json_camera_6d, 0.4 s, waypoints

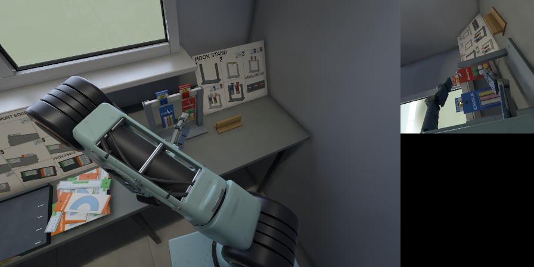R -59 -32 733, 32 -76 56, -3 59 81, 86. Base. Camera 733, 0 -64 -77
{"arm": {"position": [-0.059, -0.032, 0.733], "rotation": [0.948, 0.275, -0.161, -0.032, 0.585, 0.810], "gripper": 0.086}, "base": [0.000, 0.000, 0.000]}

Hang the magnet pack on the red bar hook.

{"done": true}
